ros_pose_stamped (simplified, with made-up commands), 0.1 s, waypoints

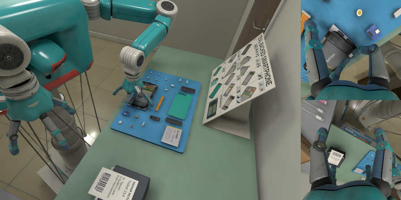R 356 -150 223, 0 0 -100, 0 100 0, 126, tips 0 -73 123, 72 0 123, 0 72 123, -72 0 123. L 331 202 34, 1 0 -100, 27 -96 1, 13, tips 0 13 111, 90 0 114, 0 -13 111, -89 0 114. Camera 692 -221 592, -38 60 -70, 81 59 6
right_pose: {position: {x: 0.3559, y: -0.1499, z: 0.2233}, orientation: {x: -0.001, y: -1.000, z: 0.000, w: 0.001}}
right_gripper: {position: 0.1261}
right_thumb: {thumb_x: 0.0000, thumb_y: -0.0726, thumb_z: 0.1232}
right_index: {index_x: 0.0724, index_y: 0.0000, index_z: 0.1233}
right_middle: {middle_x: 0.0000, middle_y: 0.0724, middle_z: 0.1233}
right_ring: {ring_x: -0.0724, ring_y: 0.0000, ring_z: 0.1233}
left_pose: {position: {x: 0.3308, y: 0.2020, z: 0.0336}, orientation: {x: 0.990, y: 0.139, z: 0.003, w: 0.003}}
left_gripper: {position: 0.0132}
left_thumb: {thumb_x: 0.0000, thumb_y: 0.0133, thumb_z: 0.1111}
left_index: {index_x: 0.0901, index_y: 0.0000, index_z: 0.1137}
left_middle: {middle_x: 0.0000, middle_y: -0.0133, middle_z: 0.1107}
left_ring: {ring_x: -0.0895, ring_y: 0.0000, ring_z: 0.1135}

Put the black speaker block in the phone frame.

right_pose: {position: {x: 0.3551, y: -0.1498, z: 0.2235}, orientation: {x: 0.001, y: -1.000, z: 0.000, w: 0.001}}
left_pose: {position: {x: 0.3307, y: 0.2037, z: 0.0274}, orientation: {x: 0.991, y: 0.136, z: 0.003, w: 0.002}}
left_gripper: {position: 0.0102}
left_thumb: {thumb_x: 0.0000, thumb_y: 0.0136, thumb_z: 0.1102}
left_index: {index_x: 0.0900, index_y: 0.0000, index_z: 0.1138}
left_middle: {middle_x: 0.0000, middle_y: -0.0125, middle_z: 0.1097}
left_ring: {ring_x: -0.0896, ring_y: 0.0000, ring_z: 0.1134}
